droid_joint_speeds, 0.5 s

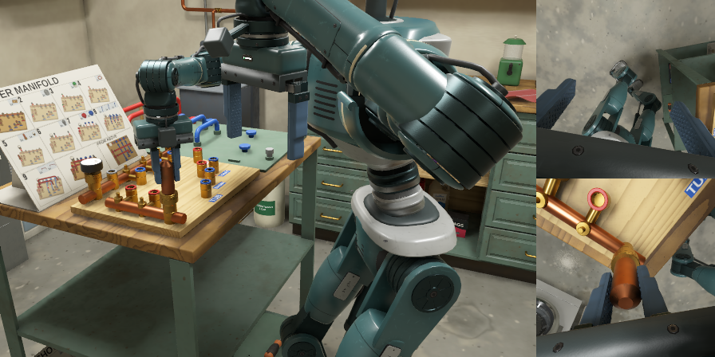R joints 80 26 -79 102 82 -98 149, 430 -63 989, 0 0 -100, -96 -28 0, 28. L joints 128 78 -87 129 -57 115 -86, 270 309 1186, 0 1 -100, 58 -82 0, 110. Torso joints 429. Base. Camera 341 953 1399, -11 -92 -39, -99 12 0

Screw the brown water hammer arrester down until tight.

[-0.02, -0.01, 0.03, 0.00, -0.02, -0.02, 0.43, 0.79, 0.00, 0.00, 0.00, 0.00, 0.00, 0.00, 0.00, 0.00, 0.000, 0.000, 0.000, 0.000]
